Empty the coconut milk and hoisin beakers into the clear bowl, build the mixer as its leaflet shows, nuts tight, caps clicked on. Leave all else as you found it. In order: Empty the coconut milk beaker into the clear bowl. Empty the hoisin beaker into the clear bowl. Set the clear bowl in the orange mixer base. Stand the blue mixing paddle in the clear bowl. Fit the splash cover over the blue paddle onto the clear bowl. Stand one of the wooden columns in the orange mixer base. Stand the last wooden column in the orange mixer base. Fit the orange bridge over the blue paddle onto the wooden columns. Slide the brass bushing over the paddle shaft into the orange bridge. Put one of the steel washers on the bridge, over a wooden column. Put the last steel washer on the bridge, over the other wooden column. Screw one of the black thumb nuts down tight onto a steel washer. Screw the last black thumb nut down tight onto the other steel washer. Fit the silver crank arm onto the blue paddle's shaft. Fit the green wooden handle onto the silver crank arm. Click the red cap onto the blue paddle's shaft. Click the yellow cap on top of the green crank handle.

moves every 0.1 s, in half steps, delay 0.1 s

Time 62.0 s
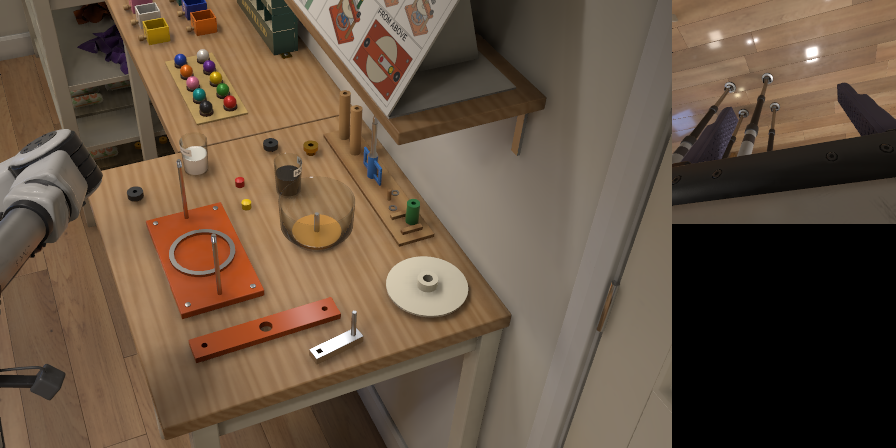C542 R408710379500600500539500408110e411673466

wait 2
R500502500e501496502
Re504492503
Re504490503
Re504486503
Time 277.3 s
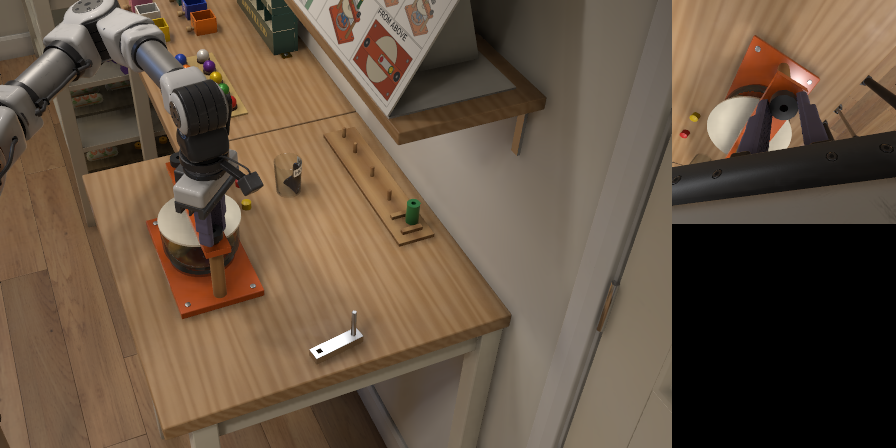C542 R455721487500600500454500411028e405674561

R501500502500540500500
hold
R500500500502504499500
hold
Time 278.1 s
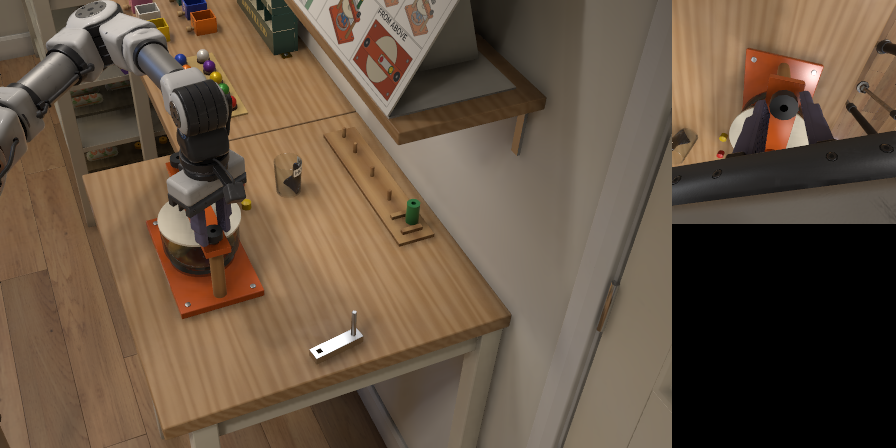C542 R455721487500600500433500426034e406677561

R500500500500438500500
R500500500500412500500
R500500500500398500500
R500500500499390498500
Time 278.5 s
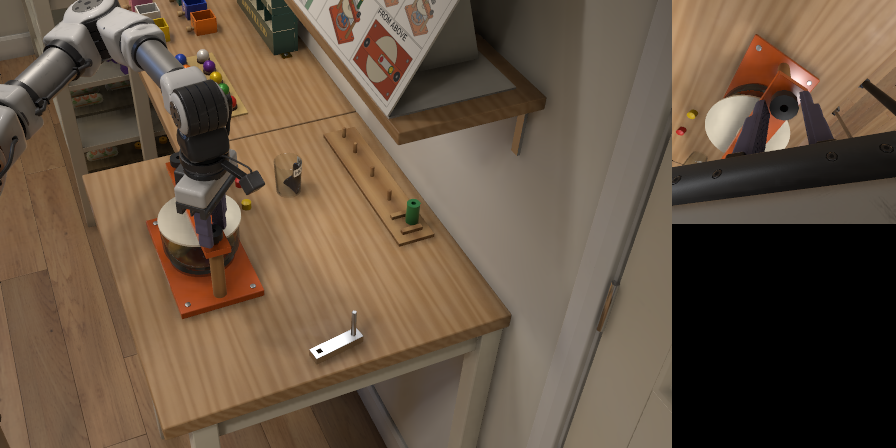C542 R455721487500600500474500403034e405674561

R500500500499388498500
R500500500500388500500
R500500500500388500500
R502500499500388500500
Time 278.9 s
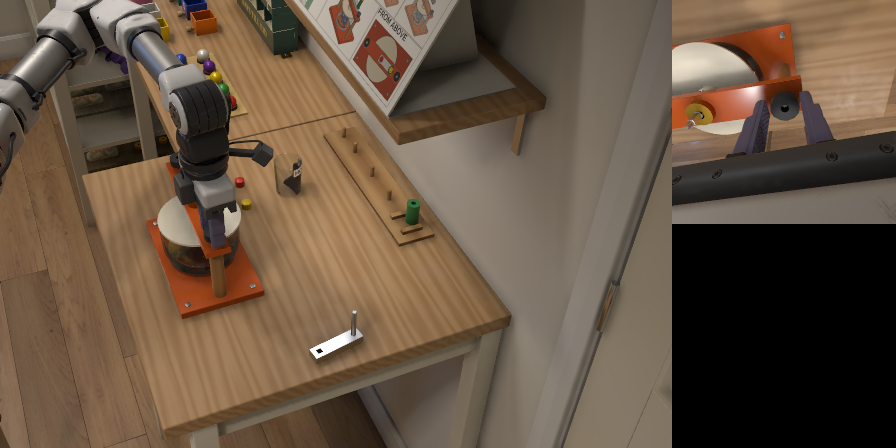C542 R455721487500600500553500415034e403667561

R500500500500388500500
R500500500499388498500
R500500500499388498500
R500498500499388498500
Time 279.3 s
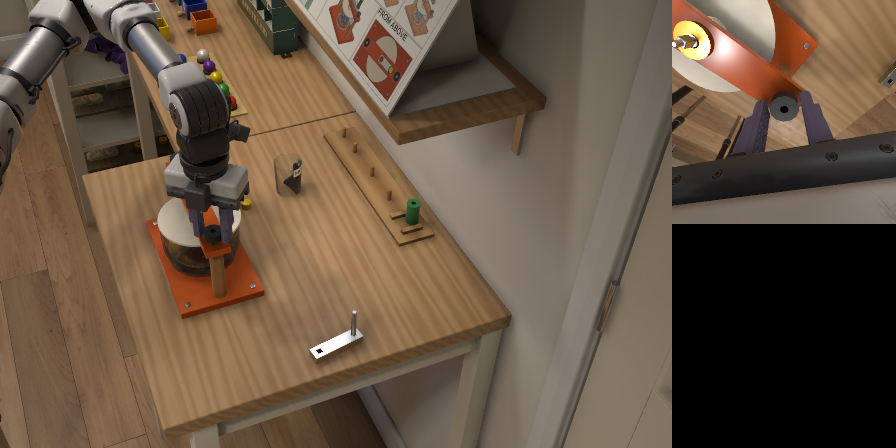C542 R455722487500600501598500480034e402660560

R500498500500388500500
R500500500500388500500e499492498
R502500499499388498500e501504502
R500500500499388498500e497496499
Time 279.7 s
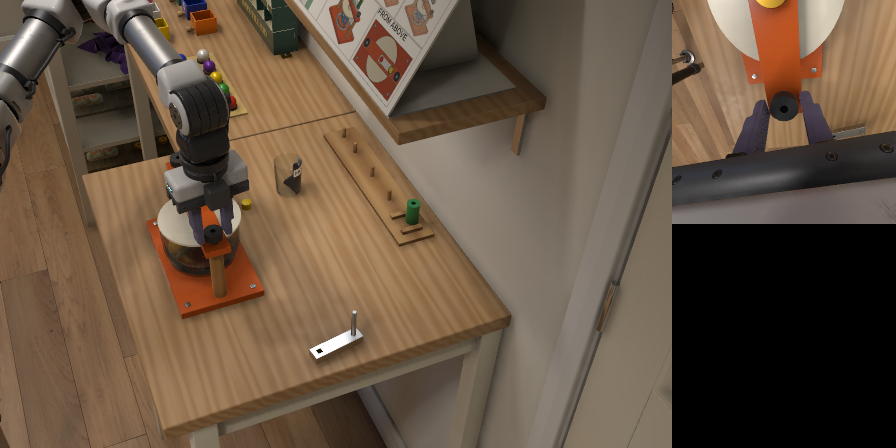C542 R455721487500600501582499558034e400654558

R500500500500388500500e500498500
R500500500500388500500e498498501
R500500500499388498500e501508502
R500500500499388498500e499504503
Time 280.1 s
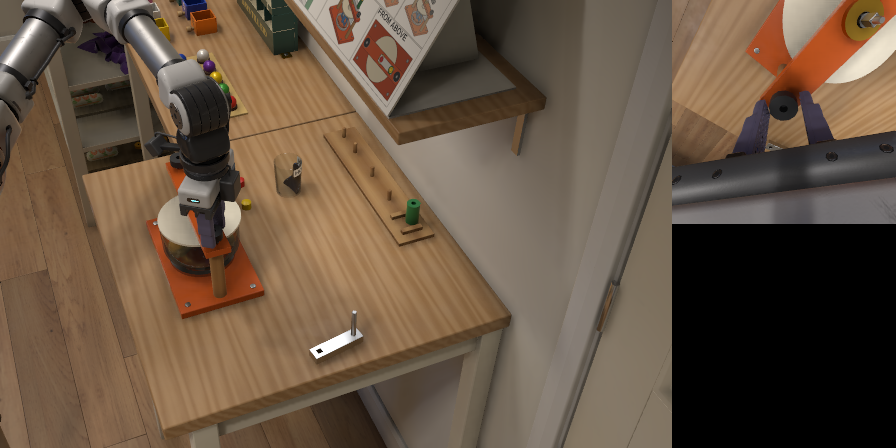C542 R455721487500600501514499599034e400654558

R500500500500390500500e499492498
R501500502500388500500e500502500
R500500500500388500500
R500500500499388498500e500500500
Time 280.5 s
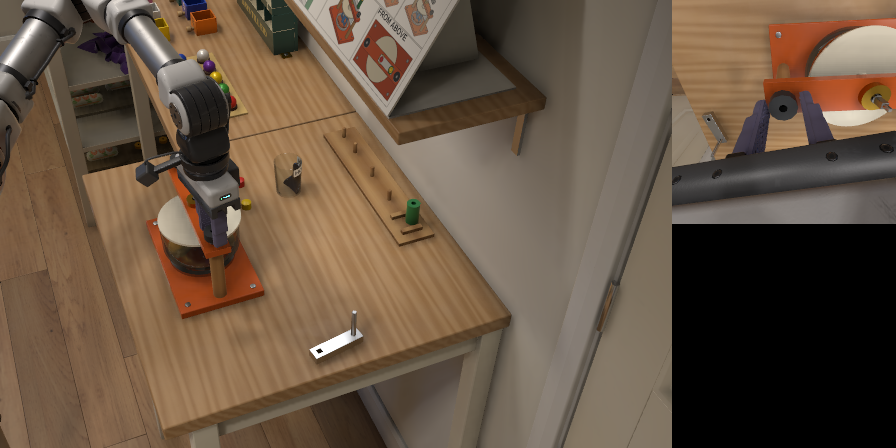C542 R455721487500600500437500578034e400654558

R500500500500390500500e501504502
R500500500500396500500
R500500500500406500483e496474491
R500498500500432500500
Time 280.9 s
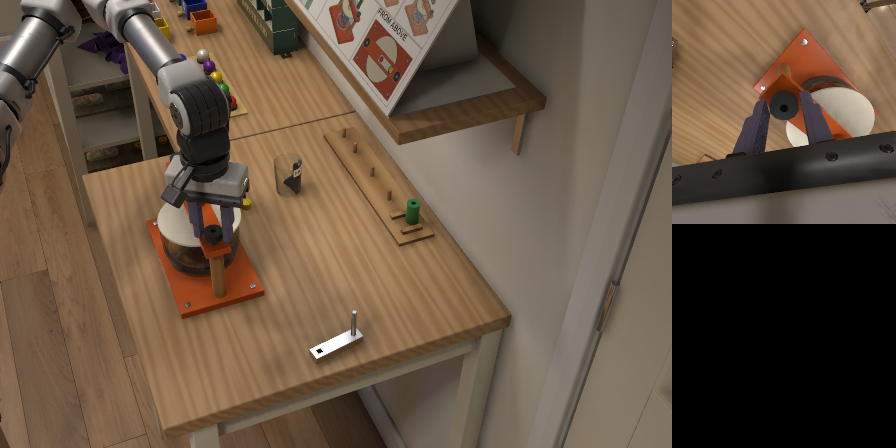C542 R455721487500600501401500512034e400653558

R500500500500466500500
R500502500500512500500
R500502500500554500500
R500502500500586500500
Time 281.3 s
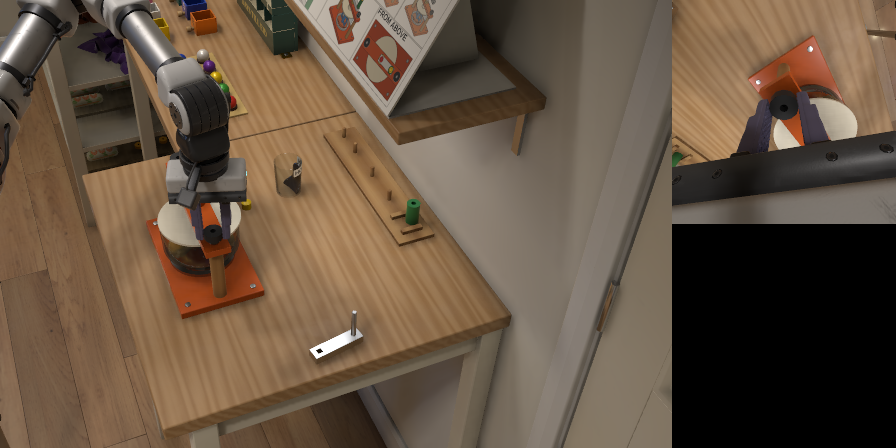C542 R455721487500600500400500499029e399650557

R500502500500604500500
R500502500500612500500e509548513
R500502500500614500500
R500502500501614502500
